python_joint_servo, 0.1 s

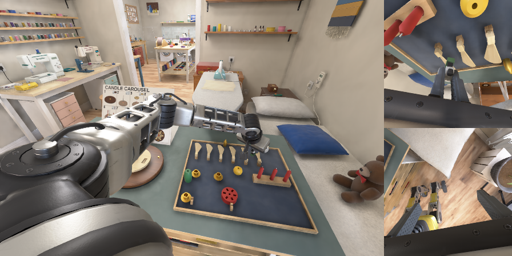R joints 161 65 -120 108 128 -115 44, 300 -320 454, 0 0 -100, 0 -100 0, 110. L joints 75 44 -91 79 56 -53 50, 622 269 97, 55 3 -84, -5 100 0, 13. Torso joints 416. Base. Head 50 34. Camera 97 68 538, 53 63 -56, 77 -64 0
right.servo_j([2.810, 1.139, -2.097, 1.885, 2.234, -2.013, 0.764])
right.gripper.move(0.110)
left.servo_j([1.309, 0.764, -1.589, 1.382, 0.969, -0.922, 0.881])
left.gripper.move(0.013)
torso.move(0.416)
base.move(0.000, 0.000, 0.000)
head.move(0.871, 0.593)

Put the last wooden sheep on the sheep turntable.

left.servo_j([1.301, 0.893, -1.587, 1.473, 1.070, -0.834, 0.650])
left.gripper.move(0.000)
